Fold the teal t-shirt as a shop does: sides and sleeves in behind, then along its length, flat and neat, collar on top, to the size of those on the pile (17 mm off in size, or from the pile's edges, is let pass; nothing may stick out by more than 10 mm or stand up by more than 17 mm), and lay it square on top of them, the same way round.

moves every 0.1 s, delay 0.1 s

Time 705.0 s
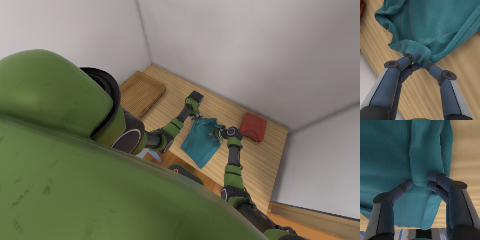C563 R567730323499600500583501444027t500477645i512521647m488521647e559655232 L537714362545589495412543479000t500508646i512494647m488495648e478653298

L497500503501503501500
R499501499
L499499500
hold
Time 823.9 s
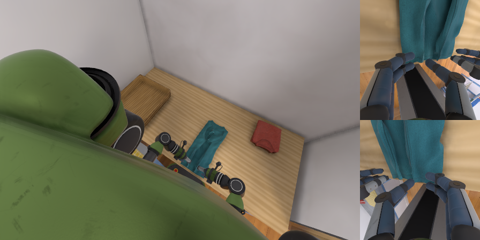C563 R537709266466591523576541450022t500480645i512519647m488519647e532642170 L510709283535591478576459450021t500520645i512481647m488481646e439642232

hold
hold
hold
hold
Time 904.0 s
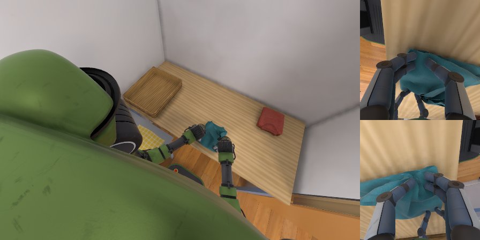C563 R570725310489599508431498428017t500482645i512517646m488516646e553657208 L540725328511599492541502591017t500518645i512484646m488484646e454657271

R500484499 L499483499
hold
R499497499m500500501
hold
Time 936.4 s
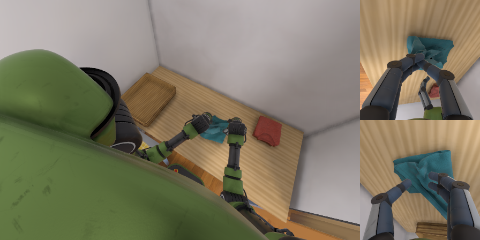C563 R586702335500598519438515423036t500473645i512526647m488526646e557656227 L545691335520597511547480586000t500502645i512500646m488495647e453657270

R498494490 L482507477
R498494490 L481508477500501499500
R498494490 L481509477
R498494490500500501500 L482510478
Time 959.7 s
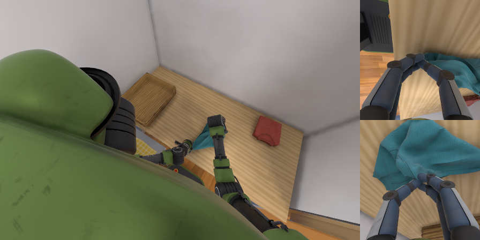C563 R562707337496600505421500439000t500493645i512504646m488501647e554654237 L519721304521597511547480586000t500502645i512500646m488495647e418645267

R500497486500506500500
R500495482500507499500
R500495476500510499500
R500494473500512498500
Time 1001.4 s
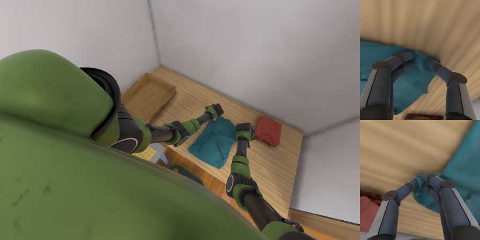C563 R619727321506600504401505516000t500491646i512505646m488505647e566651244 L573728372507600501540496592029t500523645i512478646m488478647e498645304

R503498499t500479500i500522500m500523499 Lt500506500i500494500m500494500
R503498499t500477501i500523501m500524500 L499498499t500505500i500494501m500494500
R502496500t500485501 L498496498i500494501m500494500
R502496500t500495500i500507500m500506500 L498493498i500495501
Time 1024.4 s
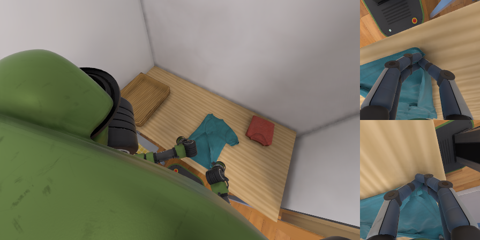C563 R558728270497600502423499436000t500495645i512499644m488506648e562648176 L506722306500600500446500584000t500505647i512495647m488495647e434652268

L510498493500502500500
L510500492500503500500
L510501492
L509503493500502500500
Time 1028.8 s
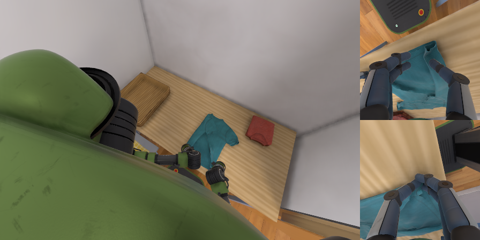C563 R558728270497600502423499436000t500495645i512499644m488506648e562648176 L516718295509599504453500588037t500527645i512473647m488474647e434653276

L504494507500501500500
L507493511500502500500
L510490517500503500500
L514487522500504500500
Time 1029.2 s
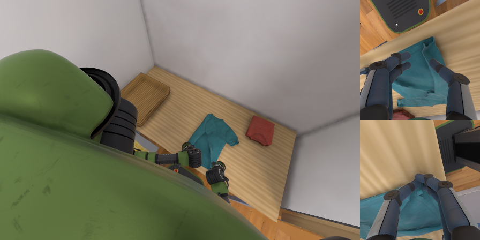C563 R558728270497600502423499436000t500495645i512499644m488506648e562648176 L518715297509600504454501589037t500527645i512473647m488474647e435653274

L516484526500505500500
L518483528500505501500
L519484529501505501500
L521485528501505501500
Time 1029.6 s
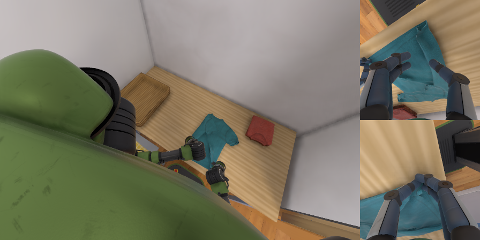C563 R558728270497600502423499436000t500495645i512499644m488506648e562648176 L522710305509600503459501591037t500527645i512473647m488474647e440654272

L523487527501505500500
L525490525500504500500
L528493523500503501500
L530495521
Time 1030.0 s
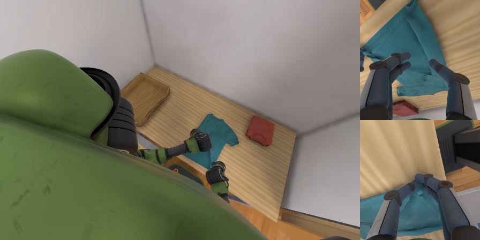C563 R558728270497600502423499436000t500495645i512499644m488506648e562648176 L530706315508600503464500593037t500527645i512473647m488474647e450656272

L532496520500501501500
L533497520500501501500
L533498520
L533498519500502501500
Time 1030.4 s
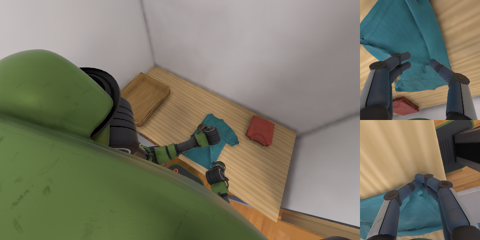C563 R558728270497600502423499436000t500495645i512499644m488506648e562648176 L541705322507600502466500594036t500527645i512473647m488474647e463657276

L533498519
L533498518500502500500
L534499516500502500500
L534499513
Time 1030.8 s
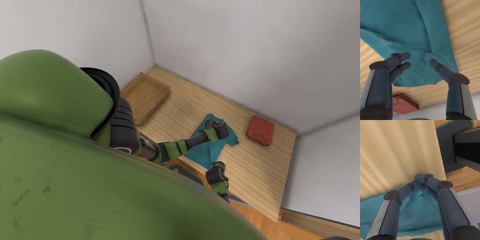C563 R558728270497600502423499436000t500495645i512499644m488506648e562648176 L553704329506600502468500595036t500527645i512473647m488474647e475656281

L535500509500501501500
L536501505500500502500
L537502501499500502500
L537502499499500502500
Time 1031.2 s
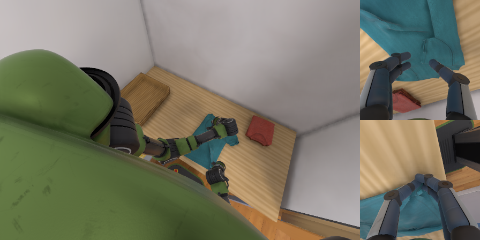C563 R558728270497600502423499436000t500495645i512499644m488506648e562648176 L567705333503600501469500595036t500527645i512473647m488474647e491652286

L536502497
L534502496500500502500
L529502496
L522501497500500501500
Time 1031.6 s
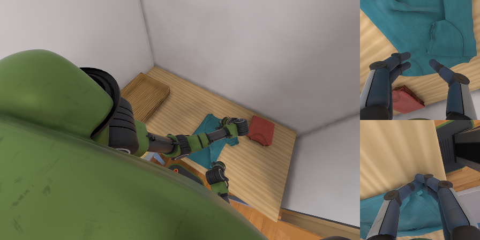C563 R558728270497600502423499436000t500495645i512499644m488506648e561648176 L578706332501600500469500595036t500527645i512473647m488474647e501648288

L514500498
L507499499
L503499500
hold
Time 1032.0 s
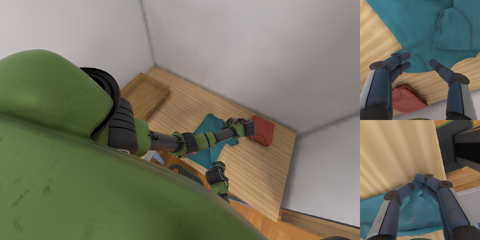C563 R558728270497600502423499436000t500495645i512499644m488506648e561648176 L585706331500600500469500595036t500527645i512473647m488474647e508644289

hold
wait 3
L497499500
hold
hold
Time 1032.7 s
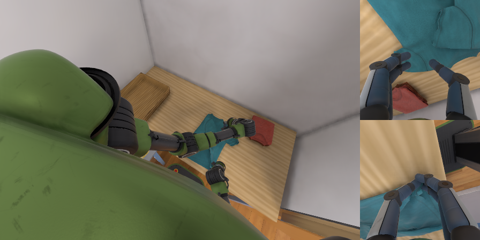C563 R558728270497600502423499436000t500495645i512499644m488506648e561648176 L585706331500600500469500595036t500527645i512473647m488474647e508644290

hold
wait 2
R499499500e500504499 Le500503500
Re500508498 Le500508500
Re500512497 L499498499e500514500
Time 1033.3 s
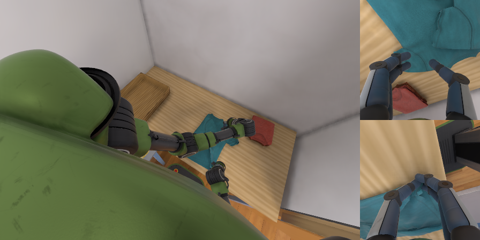C563 R558727270497600502423499436000t500495645i512499644m488506648e561648176 L585706331500600500469500595036t500527645i512473647m488474647e508644290

R499498500e500516496 Le500517500
Re500519496 Le500520500
Re500521496 Le501522501
Re500523497 Le501523501
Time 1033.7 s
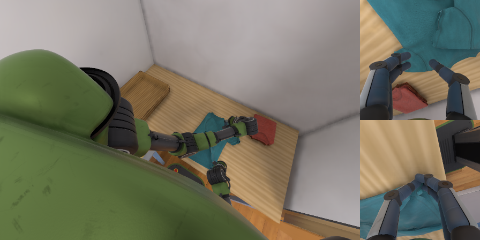C563 R558721270497600502423499436000t500495645i512499644m488506648e562647174 L585699331500600500469500595037t500527645i512473647m488474647e508643289

Re500523497 Le502523501
R498500499e500522498 L499500500e502522501
Re500521498 Le503520501
Re500518499 Le503517501
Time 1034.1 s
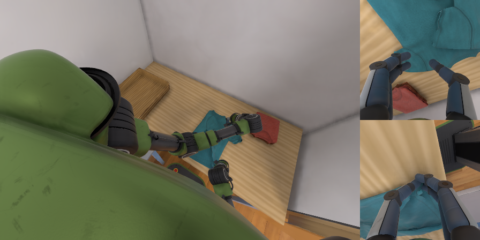C563 R558713270497600502423499436000t500495645i512499644m488506648e562646173 L585691331501600500469500595036t500527645i512473647m488474647e508643289

R499500500e499514500 Le502513501
Re499510500 L498500500
hold
hold
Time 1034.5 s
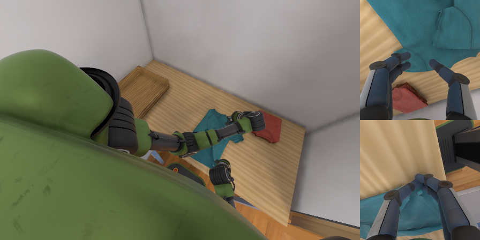C563 R558708270497600502423499436000t500495645i512499644m488506648e562646173 L585686331500600500469500595036t500527645i512473647m488474647e508643290

hold
Lt500501500i500499500m500499500
L500500499t500503500i500498500m500497500
L501501499
L505502497
L508504496500499500500i500499500
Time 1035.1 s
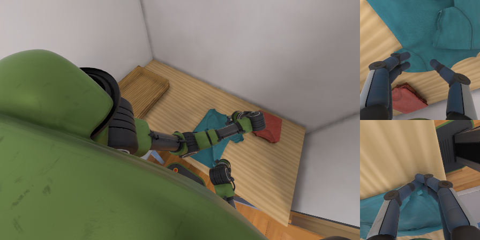C563 R558708270497600502423499436000t500495645i512499644m488506648e562647173 L585686331500600500469500595040t500529645i512472647m488472647e509643290

L513506494
L517508493500498500500
L519510491500498500500
L520510491500498500500
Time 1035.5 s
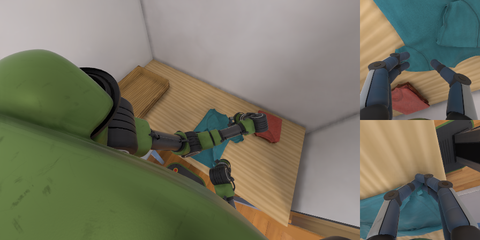C563 R558708270497600502423499436000t500495645i512499644m488506648e562647173 L590688330500600500468500595042t500530645i512471647m488471647e512641290

L519510491500498500500
L519509492500498499500
L519510491500498499500
L519510492500498500500
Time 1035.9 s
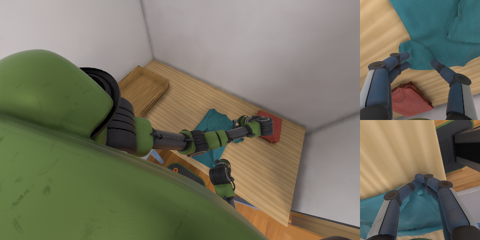C563 R558708270497600502423499436000t500495645i512499644m488506648e562647173 L597692327500600500465500594042t500530645i512471647m488471647e519636290

L519510492500498500500
L517511493500498500500
L513515494500498499500
L508518495500498499500
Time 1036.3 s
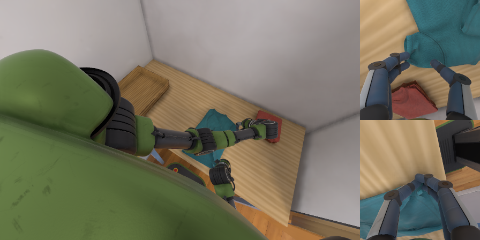C563 R558708270497600502423499436000t500495645i512499644m488506648e562647173 L604696324499600500463500593042t500530645i512471647m488471647e526630289

L504521497499498499500
L503521498500498500500
L501520499500498500500
L500516499500498500500
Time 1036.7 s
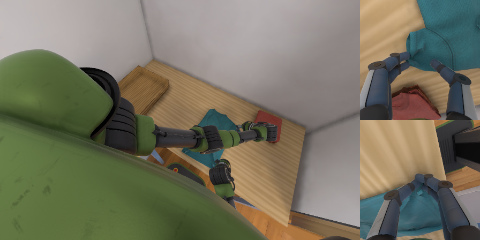C563 R558708270497600502423499436000t500495645i512499644m488506648e562647173 L607704322499600500460500592042t500530645i512471647m488471647e533622290

L499510500
L499505500
hold
hold
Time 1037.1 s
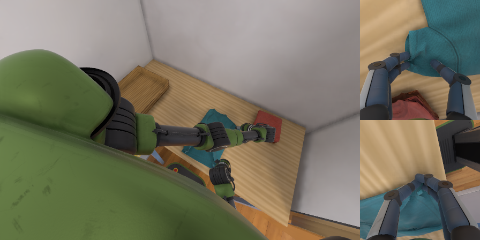C563 R557708270497600502423499436000t500495645i512499644m488506648e562647173 L607708322499600500459500591042t500530645i512471647m488471647e536619291

hold
L498499500500500499500t500496500i500504500m500505500
L498499500501500499500i500505500
Lt500496500i500505500m500506500
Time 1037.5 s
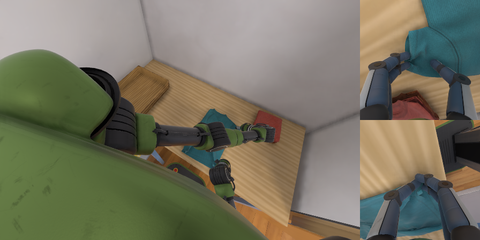C563 R557708270497600502423499436000t500495645i512499644m488506648e562647173 L607708322500600500459500591038t500528645i512473647m488473647e536619291

Lt500496500i500505500m500506500
Lt500496500i500505500m500506500
Lt500496500i500505500m500506500
Lt500496500i500505500m500506500
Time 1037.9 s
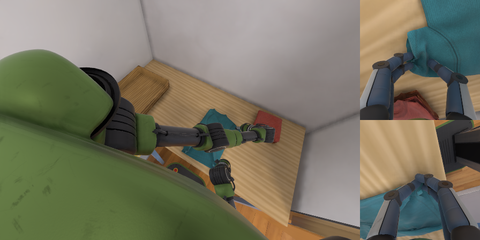C563 R558708270497600502423499436000t500495645i512499644m488506648e562647173 L607708323500600500459500591026t500523645i512479647m488481647e535620290

Lt500496500i500505500m500506500
Lt500496500i500505500m500506500
Lt500496500i500505500m500506500
Lt500496500i500505500m500506500
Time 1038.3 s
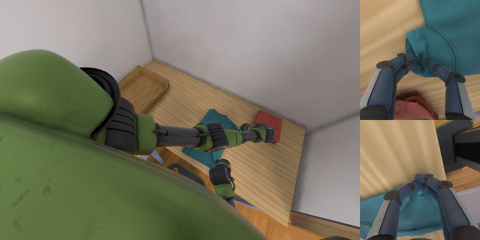C563 R558708270497600502423499436000t500495645i512499644m488506648e562647173 L607708323500600500459500591017t500519645i512484647m488486647e535620290

Lt500496500i500505500m500506499
Lt500496500i500505500m500506499
Lt500495500i500505500m500506500
Lt500495500i500506500m500505500
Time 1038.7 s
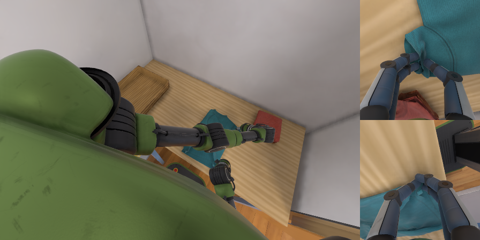C563 R558708270497600502423499436000t500495645i512499644m488506648e562647173 L607708323500600500459500591007t500515645i512490647m488493647e535620290

Lt500495500i500506500m500505500
Lt500495500i500506500m500505500
Lt500498499i500507499m500505499
Lt500489496i500509496m500509496
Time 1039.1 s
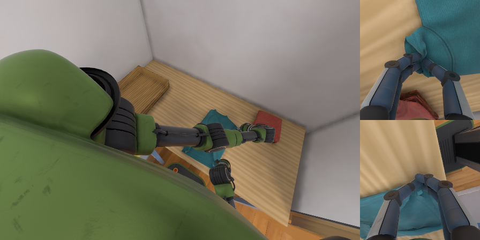C563 R558708270497600502423499436000t500495645i512499644m488506648e562647173 L607708323500600500459500591001t500513647i512494648m488495648e535620290

Lt500480491i500515492m500516492
Lt500474486i500519489m500521489
hold
Lm500520489
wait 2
L499499500
L498498500
R498498500 L498496500
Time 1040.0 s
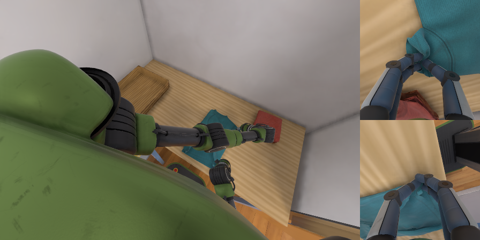C563 R558708270497600502423499436000t500495645i512499644m488506648e562647173 L607708323500600500459500591000t500512646i512497647m488497647e535620290

R498496500500500501500 L497493501500501500500
R498493500 L497488502
R497492500501500501500 L495485502499502500500
R496491500501499501500 L494483502499502500500
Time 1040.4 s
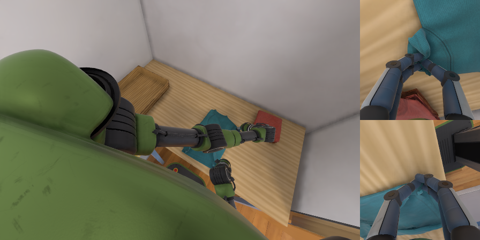C563 R557707270496600502423498436000t500495645i512499644m488506648e562647173 L606706323500600500460500592000t500511645i512497646m488498647e533623290

R496491501501499502500 L493482503500503500500
R495490502501500502500 L492481504500503500500
R494490503502500502500 L490482505500503499500
R493491503 L489482506500503499500
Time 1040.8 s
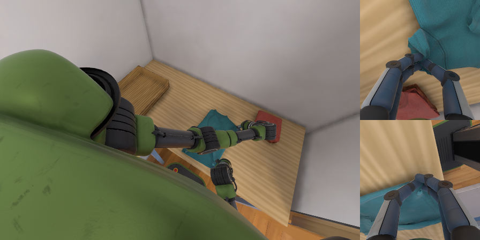C563 R556704270494600503424498435000t500495645i512499644m488506648e562646172 L604700324500600500463500593000t500511645i512497646m488498647e528628290

R492491503501500502500 L488484507501503499500
R492491504501500502500 L488484507501503499500
R492492504501500502500 L487485508501503498500
R492493504 L486486508
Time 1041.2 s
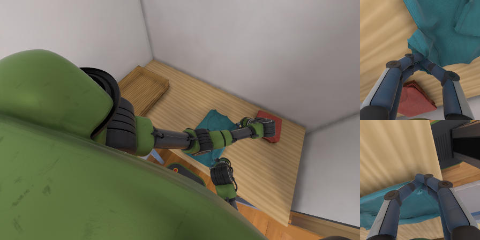C563 R554701271492600505424497435000t500495645i512499644m488506648e562647173 L601695326502600500466500594000t500511645i512497647m488498647e522634290

R491493504501500501500 L486487508500503499500
R491493505502500501500 L486488509500502499500
R490494505502500502500 L484490509500502499500
R490495505 L483491510
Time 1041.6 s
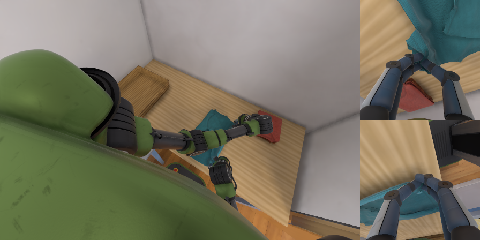C563 R552698273490599507424497435000t500495645i512499644m488506648e564647174 L597690329503600500469501595000t500511645i512497647m488498647e517638290

R489496506501500502500 L482493510501502499500
R489496506 L483494511
R489496506501500502500 L483495511
R489497505 L484494510500501500500
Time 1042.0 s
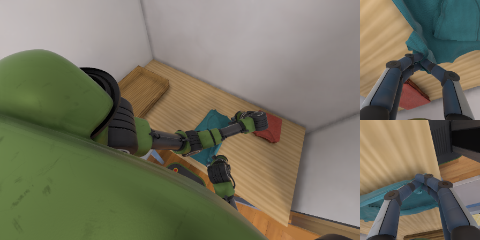C563 R548697275488599508424496435000t500495645i512499644m488506648e565648177 L591688333505600501471500596000t500511645i512497647m488498647e512641291

R490497505501500502500 L484495509500501500500
R492497504501500501500 L487496507
R494498503 L490496506
R495498502 L493497503500501500500
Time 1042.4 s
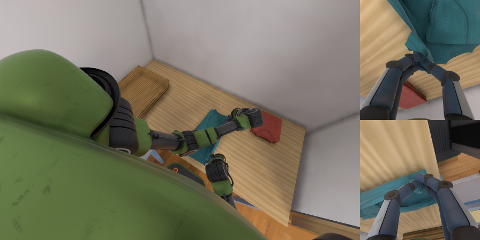C563 R545696277486599509424495435000t500495645i512499644m488506648e565649179 L586686336505600501472500596000t500511645i512497647m488498647e508644291

hold
hold
L499499500
hold
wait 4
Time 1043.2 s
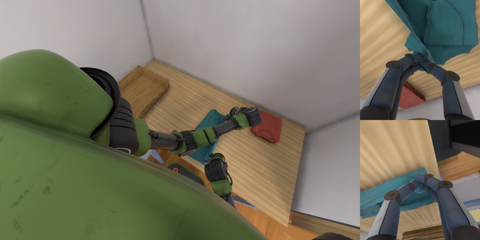C563 R544695278486599510424496435000t500495645i512499644m488506648e566650180 L585686337505600501472500596000t500511645i512497647m488498647e507644291

L498500500
R498500500
R497501501 L496502502500499499500
R495502502 L495504503500498499500
R493504503 L492507504501496499500
R491505504 L490509505501496500500
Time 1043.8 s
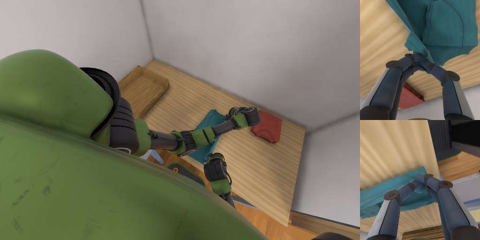C563 R543696278486599510424496435000t500495645i512499644m488506648e566650181 L584687338506600501470501596000t500511645i512497647m488498647e505645292

R490505505501500501500 L489510506501495500500
R490505505 L488510507500495500500
R490505505 L488511507500495500500
R491506505 L489511507500495500500
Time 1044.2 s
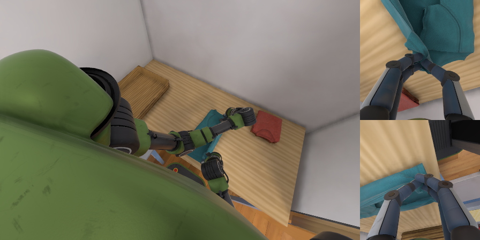C563 R541698280485598510424495435000t500495645i512499644m488506648e566651183 L580690340505600502465500594000t500511645i512497647m488498647e504646292

R491506504 L489511507500495500500
R492506504 L489511507500494501500
R492506504 L488511506500494501500
R492506504 L488511506500494501500
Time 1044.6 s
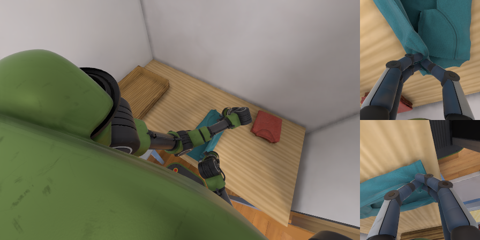C563 R538700282485598510424495435000t500495645i512499644m488506648e567651185 L577694343505600502459500591000t500511645i512497646m488498647e502646292

R492506504 L488511506500494501500
R492506503 L489511506499494501500
R492507503499500499500 L489511507499493501500
R493507503499500498500 L489511507499492501500
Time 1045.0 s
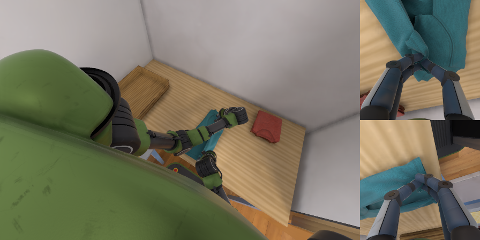C563 R535702283485598510424496435000t500495645i512499644m488506648e566652188 L573699345503600502453500588000t500511645i512497646m488498647e501647293

R493507503 L490511506499492501500
R494507503499500498500 L490511505499493502500
R494505502 L492509505499494502500
R495504502499500499500 L493507504500495501500
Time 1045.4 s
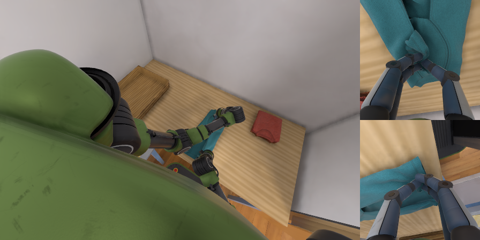C563 R533705284488599509424496435000t500495645i512499644m488506648e566653191 L570703347501600501445500583000t500511645i512497646m488498647e501646294

R496503501 L495504503500496500500
hold
hold
hold
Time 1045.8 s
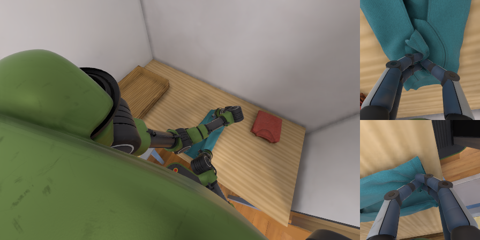C563 R532706285488599508424496435000t500495645i512499644m488506648e566654192 L568704348501600500441500581000t500511645i512497646m488498647e501646295

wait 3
R500499499
R500498499 L500496498
R502495497 L503491497
R504492496500500499500 L506486495500500501500
R507488494 L510481492
R510486493 L513477490
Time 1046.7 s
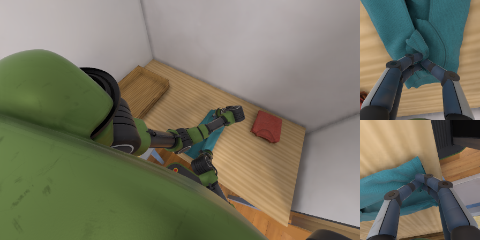C563 R533705284488599508424496435000t500495645i512499644m488506648e566653192 L569702348501600500441500581000t500511645i512497646m488498647e502646295

R513487492 L517477487
R515489491 L520480485
R516491490 L524485483
R517493489 L525488483499500500500
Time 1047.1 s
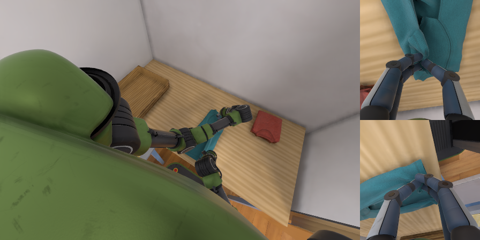C563 R538700282489599508424497435000t500495645i512499644m488506648e566652188 L575695344500600500441500581000t500511645i512497646m488498647e506644295

R517495489 L526493482
R516498489 L525497482
R515502489 L525503482
R515505489 L524508482
